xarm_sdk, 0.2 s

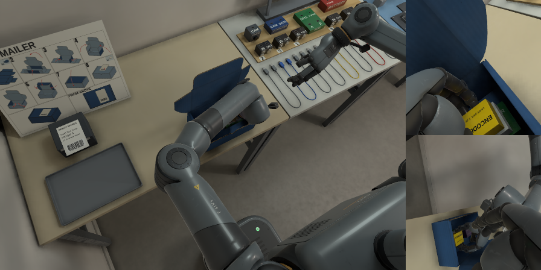R 536 -303 1084, 44 24 -87, -49 87 0, 96, tips 17 -13 122, 29 106 123, 6 107 125, -13 40 66. L 569 -82 907, -1 1 -100, -100 1 1, 36, tips 17 -20 123, 26 -73 125, 6 -72 124, -14 -43 56. Base. Camera 213 315 1791, 34 -26 -90, -49 -87 7
right.set_servo_cartesian([535.7, -302.7, 1084.4, 180.0, 30.0, -150.8])
right.set_gripper_position(850)
right.move_thumb(17.0, -12.9, 121.9)
right.move_index(29.1, 106.3, 123.3)
right.move_middle(5.6, 106.7, 124.7)
right.move_ring(-13.1, 40.0, 66.3)
left.set_servo_cartesian([569.4, -82.4, 907.4, 179.7, 0.5, -90.5])
left.set_gripper_position(321)
left.move_thumb(17.1, -19.8, 123.4)
left.move_index(25.9, -72.6, 124.7)
left.move_middle(5.6, -72.5, 124.4)
left.move_ring(-13.6, -43.1, 56.2)
base.move(0.0, 0.0, 0.0)

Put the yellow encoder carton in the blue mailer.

right.move_thumb(17.0, -12.9, 121.7)
right.move_index(29.3, 105.8, 123.3)
right.move_middle(5.6, 105.9, 124.6)
right.move_ring(-13.0, 39.7, 66.1)
left.set_servo_cartesian([569.3, -82.5, 907.5, 179.7, 0.5, -90.5])
left.set_gripper_position(192)
left.move_thumb(19.2, -38.9, 119.4)
left.move_index(24.9, -61.3, 122.0)
left.move_middle(5.6, -63.0, 121.6)
left.move_ring(-13.5, -43.2, 56.2)
